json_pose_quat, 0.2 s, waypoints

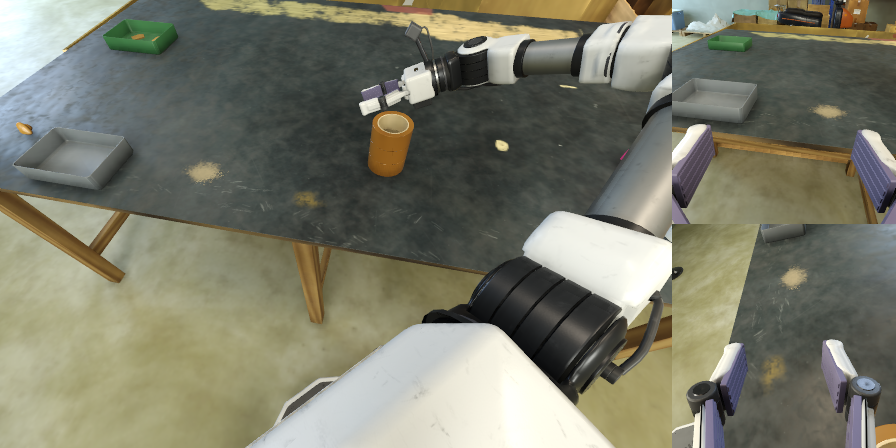R 558 -420 258, 54 74 -40, 74 -65 -19, 56. L 579 324 249, 80 -59 -7, -60 -80 -1, 96. Camera 114 -40 637, 47 -31 -83, -56 -83 0
{"right": {"position": [0.558, -0.420, 0.258], "rotation": [0.298, -0.783, -0.296, -0.459], "gripper": 0.056}, "left": {"position": [0.579, 0.324, 0.249], "rotation": [0.211, 0.694, -0.232, 0.648], "gripper": 0.096}}

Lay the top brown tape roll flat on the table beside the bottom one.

{"right": {"position": [0.565, -0.483, 0.235], "rotation": [0.221, -0.825, -0.287, -0.433]}, "left": {"position": [0.579, 0.323, 0.249]}}
